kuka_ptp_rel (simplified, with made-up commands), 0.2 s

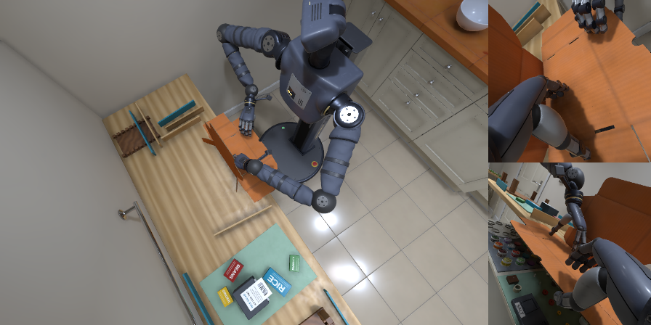R joints 37 68 -106 132 -72 -36 119, 303 -98 822, 34 48 -81, 64 51 57, 49, tips 17 14 125, 21 78 126, 4 78 125, -12 78 122, -28 80 109. L joints 68 38 -93 106 76 -46 -16, 440 42 818, 1 6 -100, -14 99 6, 96, tips 15 12 123, 21 -106 124, 5 -103 123, -12 -106 122, -28 -103 103. Torso joints 688. Base. Camera 611 376 1995, -14 -28 -95, -82 58 -5

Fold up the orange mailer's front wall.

R: PTP_REL {A1 4.92, A2 1.20, A3 0.64, A4 3.15, A5 16.15, A6 3.11, A7 -6.38}
R: GRIP(53.3)
R: SET_thumb({thumb_x -0.4, thumb_y -3.0, thumb_z 0.2})
R: SET_index({index_x 0.0, index_y 2.9, index_z 0.0})
R: SET_middle({middle_x 0.0, middle_y 3.0, middle_z 0.0})
R: SET_ring({ring_x 0.0, ring_y 2.9, ring_z 0.0})
R: SET_little({little_x 0.0, little_y 1.4, little_z 0.0})
L: PTP_REL {A1 0.00, A2 -0.02, A3 0.01, A4 -0.10, A5 0.10, A6 0.01, A7 -0.11}
